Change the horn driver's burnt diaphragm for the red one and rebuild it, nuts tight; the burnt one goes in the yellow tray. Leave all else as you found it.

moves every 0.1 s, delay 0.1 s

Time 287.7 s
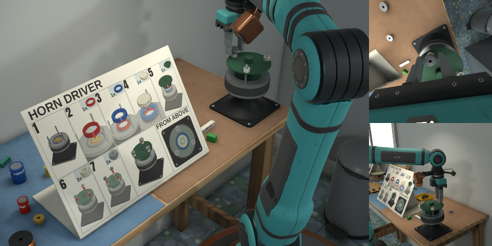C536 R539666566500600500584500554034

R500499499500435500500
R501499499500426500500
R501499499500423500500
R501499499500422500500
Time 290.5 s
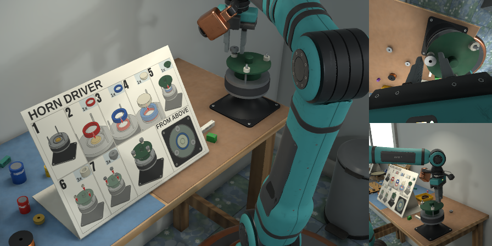C536 R539666566500600500597500476034

hold
R500499499500499500479
hold
hold
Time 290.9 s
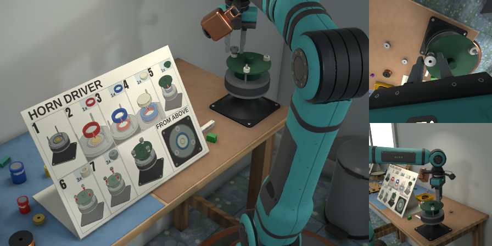C536 R539666566500600500598500482024

hold
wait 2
R501499499500524500500
R501499499500547500500
R501499499500566500500
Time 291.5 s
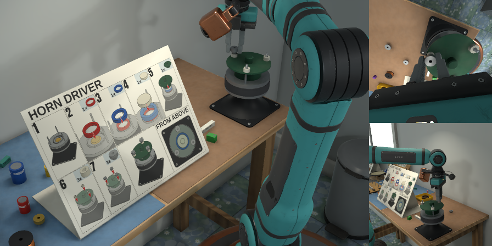C536 R539666566500600500596500472023

R501499499500574500500
R501499499501577500500
R501499499501578500500
R501499499500578500500
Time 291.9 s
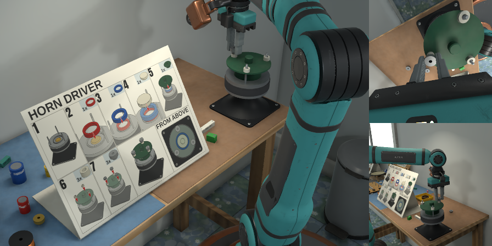C536 R539666566500600500549500413023

R501499499500578499500
R501499499500578499500
R501499499500579499500
R501499499500579499500
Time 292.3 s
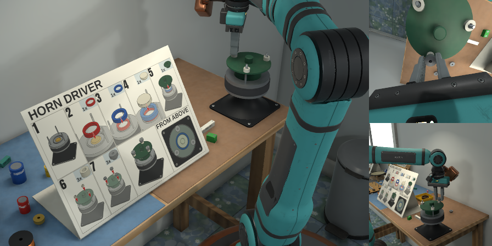C536 R539666566500600500468499405023

R501499499500579499500
R501499499500578499500
R501499499500578499500
R501499499500578499500
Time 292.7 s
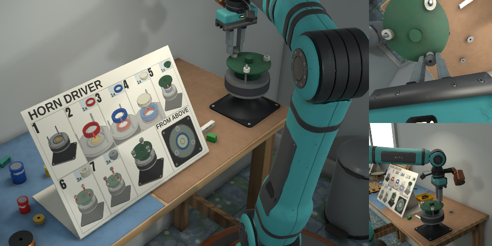C536 R539666566499600500408499460023

R501499499500578499500
R501499499500578499500
R501499499500579499500
R501499499500579499500
